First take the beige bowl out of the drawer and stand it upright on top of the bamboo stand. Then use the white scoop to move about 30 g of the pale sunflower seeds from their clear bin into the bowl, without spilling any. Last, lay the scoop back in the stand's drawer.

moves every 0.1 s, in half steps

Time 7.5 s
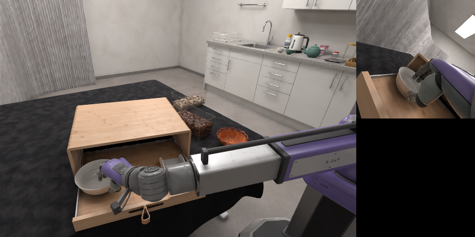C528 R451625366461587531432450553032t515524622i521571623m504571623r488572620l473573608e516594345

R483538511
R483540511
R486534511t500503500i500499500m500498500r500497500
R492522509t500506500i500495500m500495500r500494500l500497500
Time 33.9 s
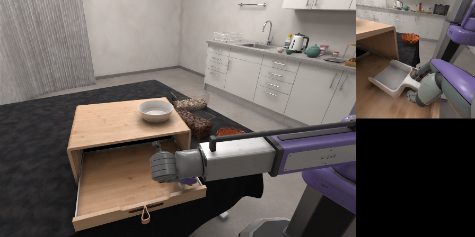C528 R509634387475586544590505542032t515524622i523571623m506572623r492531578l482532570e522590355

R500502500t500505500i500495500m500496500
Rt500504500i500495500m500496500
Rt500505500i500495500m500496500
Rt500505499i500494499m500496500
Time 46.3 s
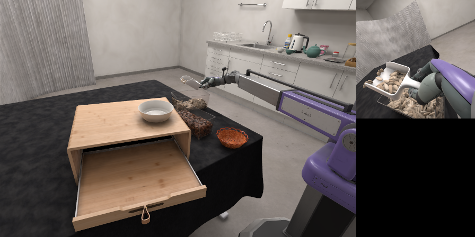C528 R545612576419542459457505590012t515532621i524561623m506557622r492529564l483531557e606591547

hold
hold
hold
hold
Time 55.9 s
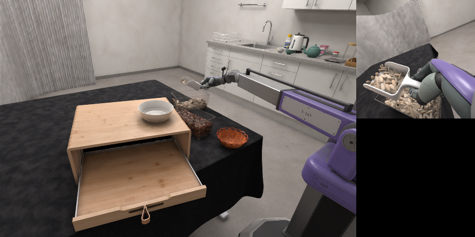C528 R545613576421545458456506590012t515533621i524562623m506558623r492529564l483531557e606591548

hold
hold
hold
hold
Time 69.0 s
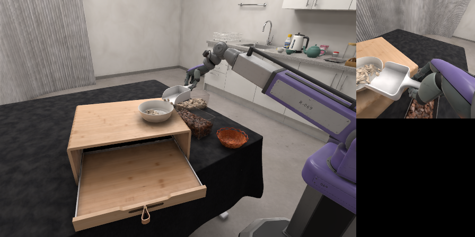C528 R519585487472586457430512570012t515532621i524561623m506557622r492529564l483531557e571547473

hold
hold
hold
hold
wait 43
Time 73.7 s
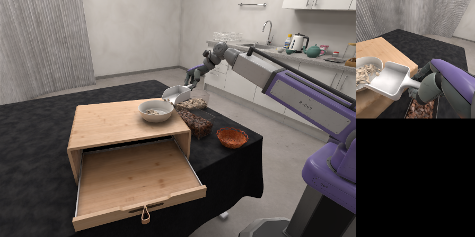C528 R519585487472586457430512570012t515532621i524561623m506557622r492529564l483531557e571547473

R499498496
R495496494
R494496492
R493494491
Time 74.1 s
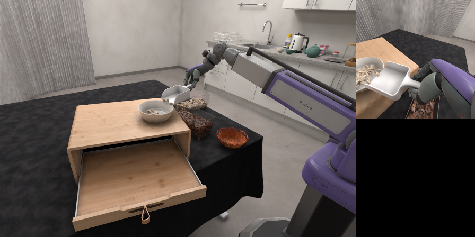C528 R518584486472586457430512570012t515532621i524561623m506557622r492529564l483531557e571546472

R491492489502500499500
R489488486503500498500
R484480477507502492500
R477472467513502487500
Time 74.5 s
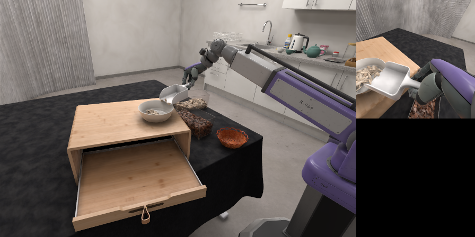C528 R516582483474588460430512571012t515532621i524561623m506557622r492529564l483531557e567544469

R465464456520500480500
R459462451525500473500
R456462450527500473500
R457466452527500473500
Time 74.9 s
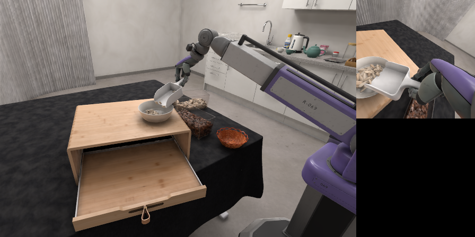C528 R507574473493597478433512573012t515532621i524561623m506557622r492529564l483531557e553533455

R461472457526500472500
R464478460525500473500
R469478466523500477500
R471476469523500477500
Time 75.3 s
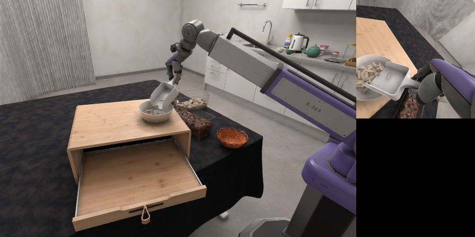C528 R501569466511599495436511576012t515532621i524561623m506557622r492529564l483531557e538527441

R472476471523500477500
R471476469523500477500
R471478469523498477500
R471480469523498474500
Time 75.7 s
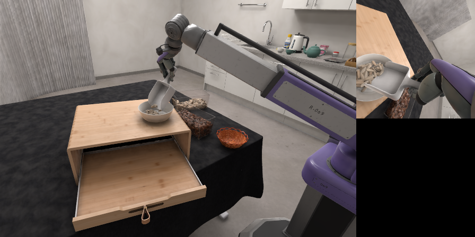C528 R495565461528595512437509577012t515532621i524561623m506557622r492529564l483531557e525523429

R469480466523500474500
R466482466524500476500
R466486466526500475500
R466490466525500473500
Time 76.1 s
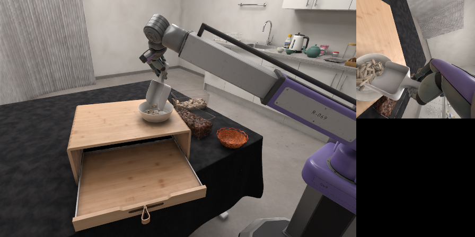C528 R488561454545584528439507579012t515532621i524561623m506557622r492529564l483531557e510523416

R466492463525500473500
R467492465526500475500
R473496473520500480500
R482498481515500486500
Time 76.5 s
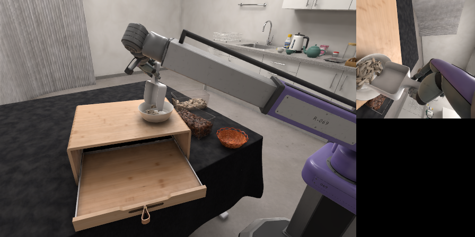C528 R482560448558570541440504580012t515532621i524561623m506557622r492529564l483531557e496528405

R491498489
hold
hold
hold
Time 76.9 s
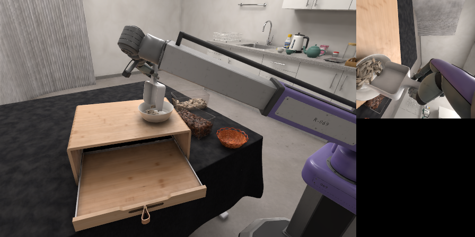C528 R481560447559568542440503580012t515532621i524561623m506557622r492529564l483531557e494529402

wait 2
R503498500
R504498502
R504496502
hold
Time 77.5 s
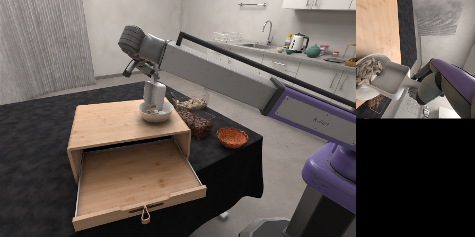C528 R482560448559569542440503580012t515532621i524561623m506557622r492529564l483531557e494529403

R503498500
hold
R503498500
R509496505495500504500
R517494515489500511500
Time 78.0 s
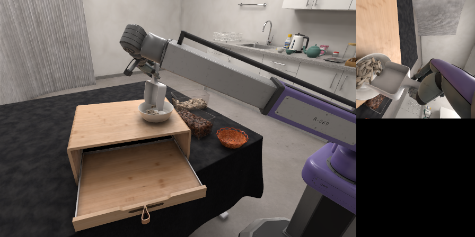C528 R483560449558571541439504579012t515532621i524561623m506557622r492529564l483531557e495529404

R527492525482500519500
R535492531476500524500
R539496533474500528500t503519493
R539500533474500528500
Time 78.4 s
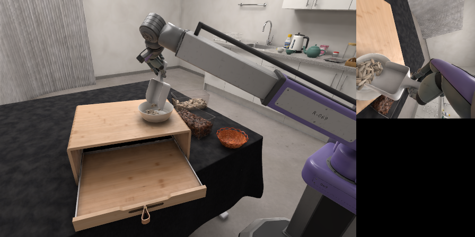C528 R489560455544586527438507578012t515532621i524561623m506557622r492529564l483531557e507523414

R539502533474500528500
R537506534474500528500
R536508533472500529500
R535512531472500529500
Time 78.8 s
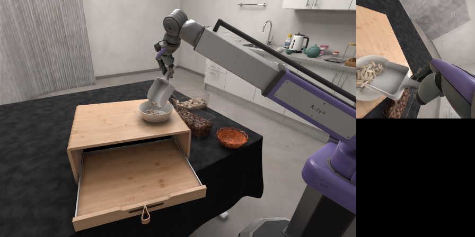C528 R496562461525597509437509577012t515532621i524561623m506557622r492529564l483531557e523520428

R535518531474500528500
R532520528474500528500
R531522527473500527500
R528526526473500527500
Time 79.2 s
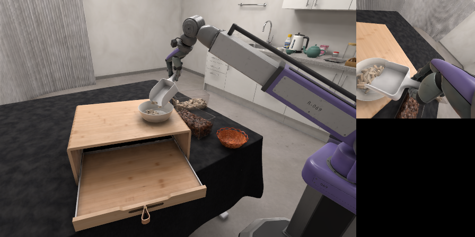C528 R501566466507599492435511575012t515532621i524561623m506557622r492529564l483531557e538523441

R526528523474500528500
R524530522472500529500
R522532518472502529500
R521532517474502528500
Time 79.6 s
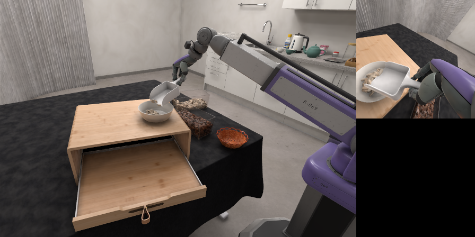C528 R505574471484594469432512572012t515532621i524561623m506557622r492529564l483531557e552532453

R515532513474500528500
R514532512474500528500
R512532509474500528500
R509530505474500528500
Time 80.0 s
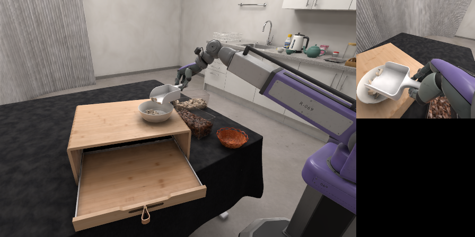C528 R507580472466581452430512570012t515532621i524561623m506557622r492529564l483531557e563544462

R505530503473500527500
R504530502473500527500
R500528497472500529500
R498524497472500529500
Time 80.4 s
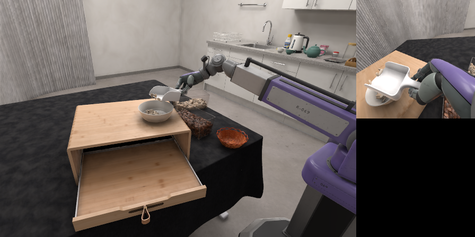C528 R507586472452561437427511567012t515532621i524561623m506557622r492529564l483531557e570558468

R494522492474500528500
R493520491474500525500
R493514491480502520500
R494508492485500514500
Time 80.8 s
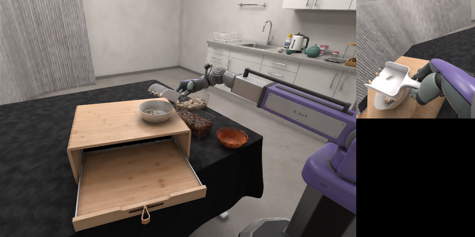C528 R505589470443541429425510566012t515532621i524561623m506557622r492529564l483531557e572570470

R498502494492500509500
hold
hold
hold
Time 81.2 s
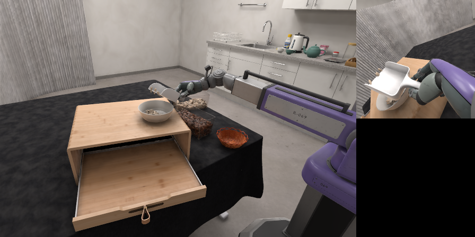C528 R505589470442538428425509566012t515532621i524561623m506557622r492529564l483531557e573573470

hold
hold
R498498497
hold
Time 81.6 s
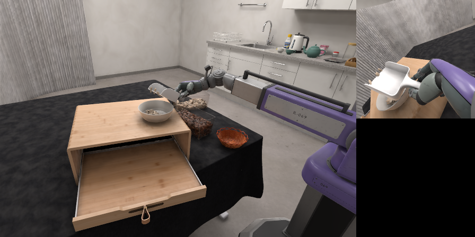C528 R504589470442538428425509566012t515532621i524561623m506557622r492529564l483531557e573573470

hold
hold
R498490478503504498500
R494480454505506496500
R489472427508508494500
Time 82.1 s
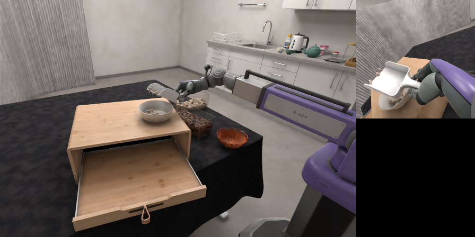C528 R504587465441540430427509567012t515532621i524561623m506557622r492529564l483531557e572570465

R484472411508512491500
R478476398510512490500
R476484392510512490500
R472492393510512490500
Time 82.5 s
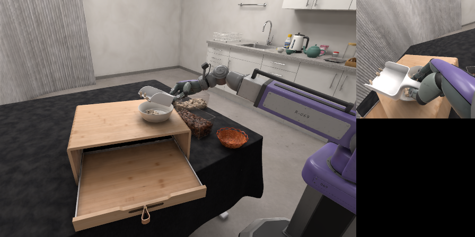C528 R499583445438549439434509574012t515532621i524561623m506557622r492529564l483531557e570563442

R470498394507512489500t505519492m500495497
R467506393507510489500
R466512395507510489500
R464520399505510491500
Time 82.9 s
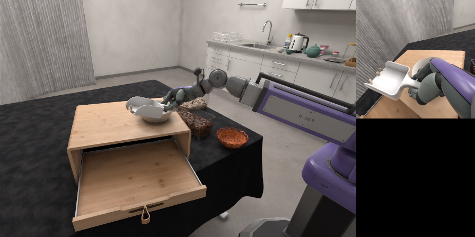C528 R492585423438558447441510580012t515532621i524562623m507558622r492529564l483531557e564561419

R462526403505510491500
R459534405505508491500
R456540408504508492500
R453548415504510492500
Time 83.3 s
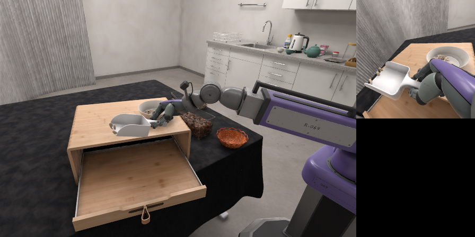C528 R483592403438563453447511584012t515532621i524562623m507558622r492529564l483531557e555565400

R448554421504510492500
R444560432504508492500
R442564442504510492500
R439570451504510492500
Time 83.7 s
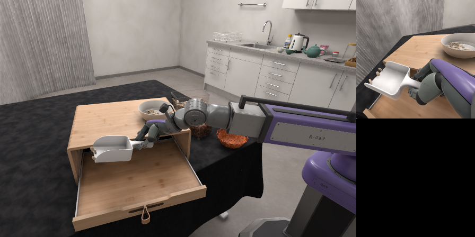C528 R471605389439568460454511588012t515533621i524562623m507558622r492529564l483531557e542573384

R440574458504510492500
R445574469503508490500
R450572475501508492500
R459564484502506493500
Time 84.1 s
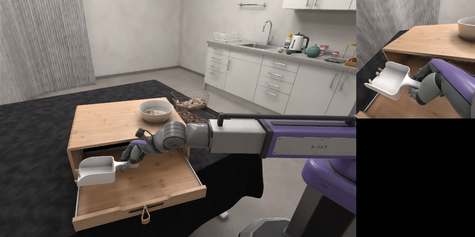C528 R459622382441573465461512591012t515533621i524562623m507558622r492529564l483531557e527584375

R469558486503504495500
R478550492502502496500
R486542495500502497500
R493534498
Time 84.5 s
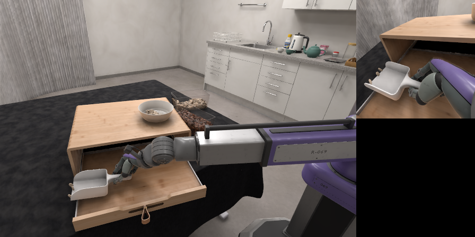C528 R454633379443576467463512592012t515533621i524562623m507558622r492529564l483531557e520593372

R497522500
R500510500
hold
hold
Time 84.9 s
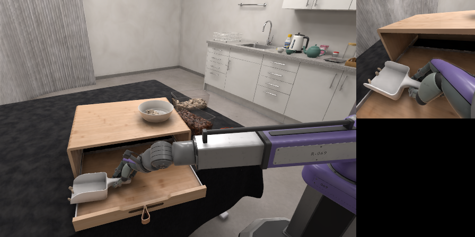C528 R453636379443575468463512592012t515533621i524562623m507558622r492529564l483531557e520595372

hold
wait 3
Rt502510496i499494498m500497499r500500499
Rt500501500i500499500m500499500r500500499l501500500
Rt500499500i500501500m500501500r499500500l499500500
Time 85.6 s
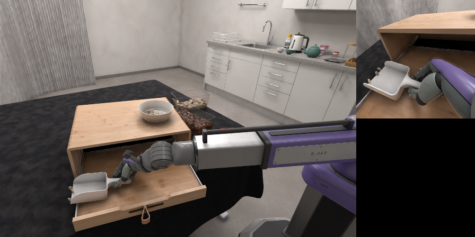C528 R453636379443575468463512592013t515532621i524562623m507558622r492529564l483531556e520595372

Rr499500500l500500501
Rt500500499i500501500m500501499r499500500l500500501
Rt500499500i500501500m500501500r501500500l501500500
Rt500496500i500507500m500504500
Rt500492501i499509500m500510501r500501506l500501504
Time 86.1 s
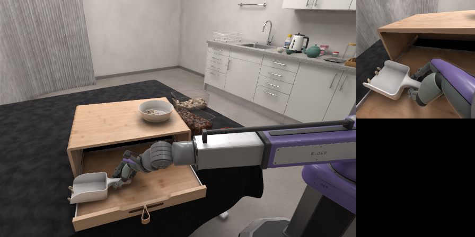C528 R453637379443576468463512592021t515528621i524567623m507562622r492529564l482531556e520595372

Rt500492501i499508500m500512501l500500506
R501498502500502500500t500495500l500500507
Rt500498500r500502508l500500510
Rm499502500l500500506
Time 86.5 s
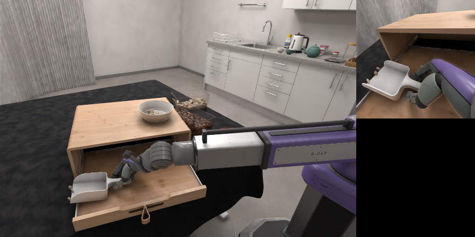C528 R453637379443576468464512593035t515522622i523573623m507572623r492530574l482531566e520595372

Rr500500504l500500505
Rr499501502l500501502
Rl500501502
Rl500501502
hold
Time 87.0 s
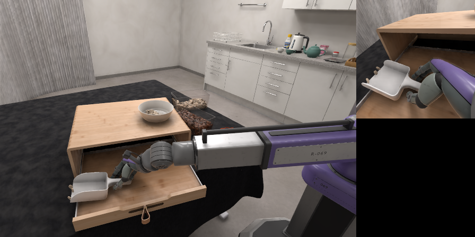C528 R453637379443576468464512593036t515522622i523573623m506573623r491532578l482532570e520595372

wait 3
R502490499
R502476499
R502458499
R503440495
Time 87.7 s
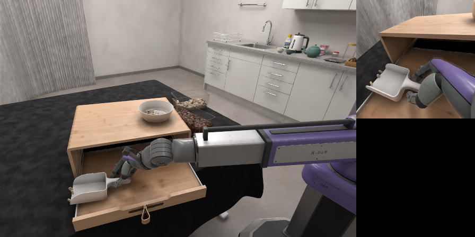C528 R453632379443576468464512593036t515522622i523573623m506573623r491532578l482532570e520591372

R504430489t500498500i500502500m500502500
R505430486t500494500i500506500m500506500
R506444488t500492500i500507500m500508500
R505460491t500494500
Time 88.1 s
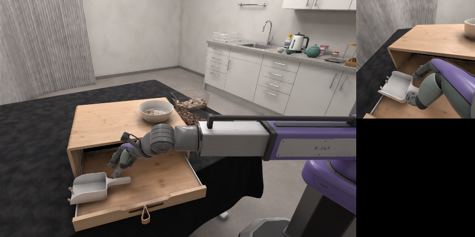C528 R454619377443576468464512593046t515517622i523578623m506578623r491532578l482532570e521580370

R502474493
hold
R502496499
hold
hold
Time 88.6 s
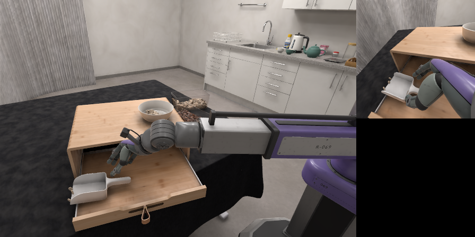C528 R455615376443576468464512593052t515514622i523580623m506581623r491532578l482532570e521577369

hold
R501498502
R501498504
hold
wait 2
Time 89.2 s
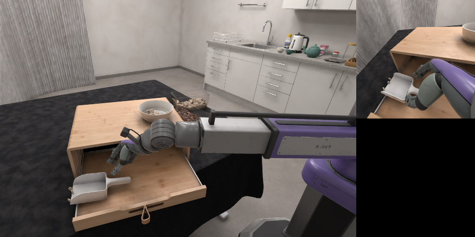C528 R454615376443576468464512593052t515514622i523580623m506581623r491532578l482532570e521577369

hold
hold
hold
hold
